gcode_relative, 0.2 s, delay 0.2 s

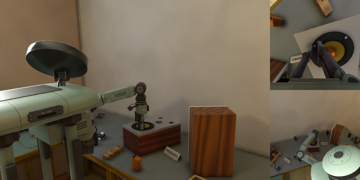R 674 13 174, 0 0 -100, 52 85 0, 13. Base. Camera -332 -899 701, 71 67 -21, 69 -73 -3

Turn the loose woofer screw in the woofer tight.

G91 G1 X0.3 Y2.6 Z-0.2 A-0.2 B-0.2 C23.3 S13.3
